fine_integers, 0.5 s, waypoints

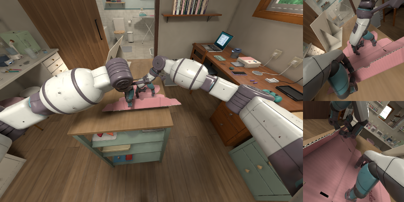R 762 -21 26, 1 -5 -100, 2 100 -5, 59, tips 21 4 153, 21 113 155, 9 54 93. L 627 72 92, -17 3 -98, -98 -12 17, 0, tips 23 -40 133, 29 -58 133, 9 -56 79. Base. Head -6 46. Camera 217 -8 524, 69 -7 -72, -11 -99 0
76217,-2099,2552,330,31313,-839,5907,2144,416,15336,2091,11334,15467,876,5392,9319,62728,7183,9193,22777,-20148,-2316,0,2306,-4010,13263,2904,-5820,13345,876,-5618,7868,0,0,0,-1052,8025

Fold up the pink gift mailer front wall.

76103,-2061,9767,182,31373,-1228,5833,2119,397,15286,2193,11154,15462,877,5394,9330,59639,7223,3710,24433,-21510,1566,0,2629,-5824,12435,3281,-4182,11914,877,-5627,7872,-4,16,2,-1074,8029
